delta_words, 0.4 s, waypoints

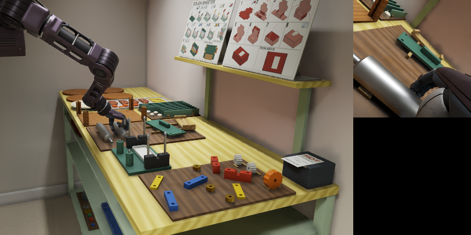R -243 460 1444, 13 99 6, 90 -14 41, 32, tips 13 19 105, 20 64 105, 5 64 105, -8 34 56, -18 33 50. Base. Camera 486, 1 26 97, 100 -3 0

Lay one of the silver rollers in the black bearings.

R right 1 up 17 away 1 close 17t502521494i499488498m499488497r500500496l501501497 B500500500
